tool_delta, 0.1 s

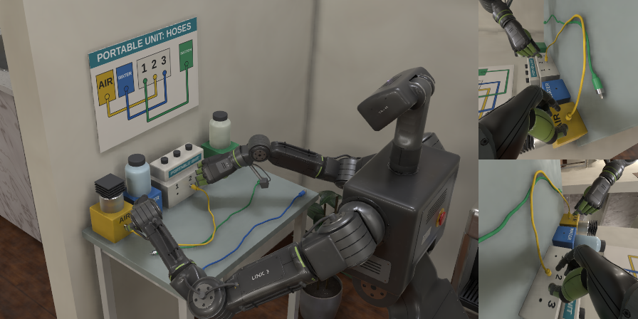R -97 1013 1575, -50 65 57, -75 1 -66, 16, tips 15 25 124, 15 69 126, 7 43 74, -10 40 66, -22 39 59. L -280 1015 1351, -65 65 39, -53 -2 -85, 16, tips 15 -25 124, 15 -69 125, 7 -43 74, -10 -40 66, -22 -40 59. Base. Camera 1935, 1 51 86, 100 -1 0

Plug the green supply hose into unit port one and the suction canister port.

R501479481519500518500t500500500i501500500m500501500r500500500l500500500 L502503480485500484499t499500500i500500500m500500500r500500500l501501500 B500500500
